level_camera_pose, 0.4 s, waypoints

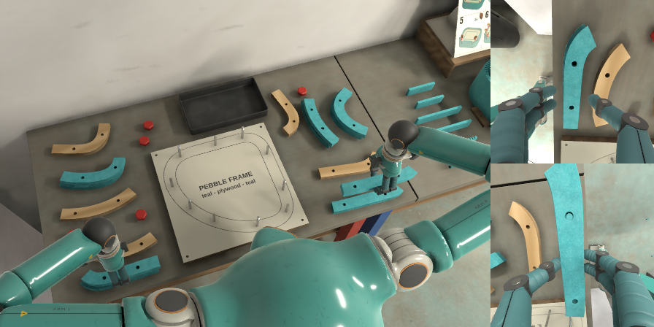R 424 1202 669, 0 100 0, 28 0 -96, 29, tips 0 -23 145, 12 23 146, -12 23 146. L -280 1245 420, 0 100 1, -34 -1 94, 47, tips 0 33 146, 12 -31 147, -12 -31 147. Base. Camera 1325, 3 86 51, 100 -4 0
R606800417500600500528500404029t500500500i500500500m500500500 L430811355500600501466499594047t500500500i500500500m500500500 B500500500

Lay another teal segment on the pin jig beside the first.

R586800425501600500569500428015t500512496i500490497m500490497 L430811355500600501466500594048
